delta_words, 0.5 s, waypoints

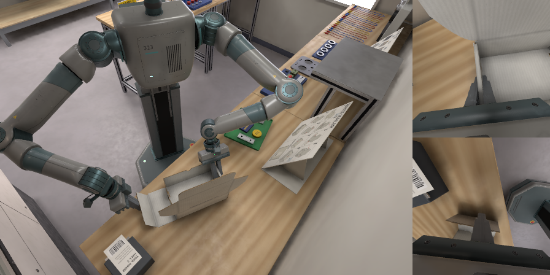R -231 915 340, 38 92 2, -37 14 92, 0. L 97 934 473, 21 86 -47, -91 0 -41, 9. Base. Camera 954, 3 79 61, 100 -4 0

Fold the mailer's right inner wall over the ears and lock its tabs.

R right 19 down 13 away 8 tipnear 1 ccw 3 tipright 1 L left 1 down 11 tipaway 1 close 5 B500500500
